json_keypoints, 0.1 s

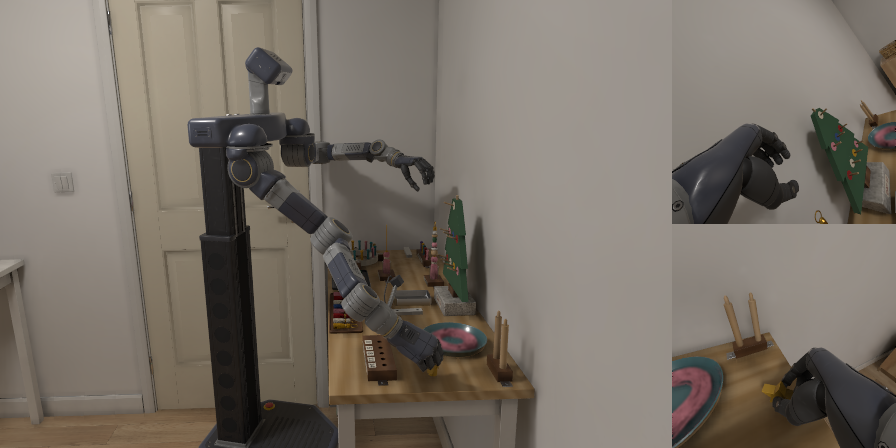R 607 -408 52, 27 51 -82, 89 -46 0, 1, tips 15 35 124, 16 59 126, 6 44 69, -10 40 61, -21 40 55. L 520 258 367, 47 -33 -82, -68 46 -57, 31, tips 15 -23 125, 21 -70 125, 4 -69 125, -13 -70 122, -27 -73 109. Base. Camera 667 -1543 664, -24 94 -24, 97 24 -2
{"right": {"points": [575.6, -468.7, 150.2, 598.0, -402.8, 51.9, 616.9, -412.7, 51.9], "thumb": [15.0, 34.9, 124.2], "index": [15.9, 58.7, 125.7], "middle": [6.3, 43.7, 68.5], "ring": [-9.6, 39.9, 60.9], "little": [-20.8, 40.2, 55.4]}, "left": {"points": [463.2, 297.8, 465.3, 502.4, 270.3, 352.3, 537.0, 246.5, 381.7], "thumb": [15.1, -23.4, 124.6], "index": [21.3, -69.9, 125.1], "middle": [4.2, -69.4, 125.3], "ring": [-12.8, -70.5, 121.6], "little": [-27.3, -72.5, 109.0]}, "base": [0.0, 0.0, 0.000]}

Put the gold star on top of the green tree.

{"right": {"points": [579.3, -454.0, 180.6, 599.9, -387.7, 82.2, 617.9, -396.3, 82.2], "thumb": [16.1, 47.2, 120.1], "index": [18.0, 46.7, 121.1], "middle": [6.3, 43.7, 65.5], "ring": [-9.6, 39.9, 58.0], "little": [-20.8, 40.2, 53.4]}, "left": {"points": [463.1, 297.8, 465.2, 502.2, 270.4, 352.2, 537.1, 246.4, 381.8], "thumb": [15.2, -23.5, 124.6], "middle": [4.2, -69.5, 125.3], "ring": [-12.7, -69.9, 121.5], "little": [-27.3, -72.7, 109.0]}}
